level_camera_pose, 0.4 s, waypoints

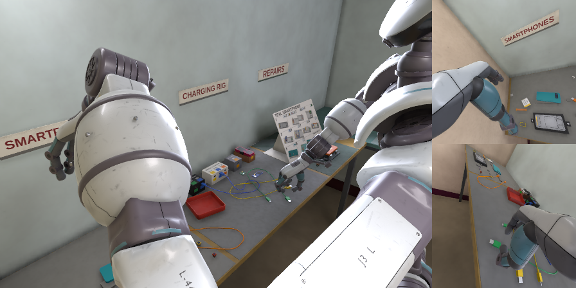R 336 786 1115, -7 100 -1, -98 -7 -18, 19, tips 24 31 133, 25 86 136, 8 54 93. L -267 337 539, 1 100 0, 95 0 -30, 119, tips 22 14 152, 30 -130 154, 6 -130 154. Base. Camera 825, 0 44 90, 100 0 0
R584697529493600499402493482019t500500500i500500500m500500500 L433584385501600500595500470119t500500500i500500500m500500500 B500500500

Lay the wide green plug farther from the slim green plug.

R584707528493600499402493483019
